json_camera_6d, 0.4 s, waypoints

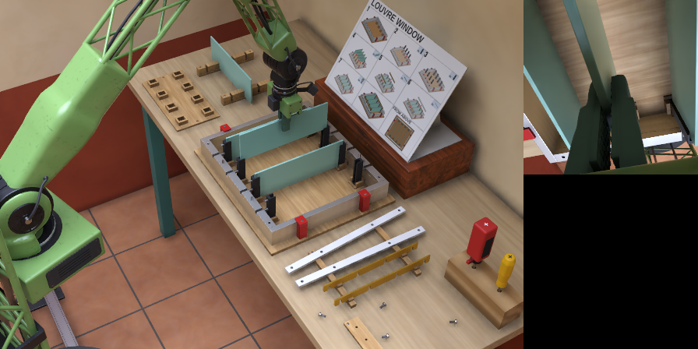R 63 -125 2104, 1 73 69, 49 60 -64, 5. Base. Camera 1493, -1 -73 -69
{"arm": {"position": [0.063, -0.125, 2.104], "rotation": [0.873, -0.345, 0.346, 0.488, 0.596, -0.637], "gripper": 0.005}, "base": [0.000, 0.000, 0.000]}

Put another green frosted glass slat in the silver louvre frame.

{"arm": {"position": [0.063, -0.100, 2.129], "rotation": [0.873, -0.345, 0.346, 0.488, 0.596, -0.637], "gripper": 0.000}, "base": [0.000, 0.000, 0.000]}
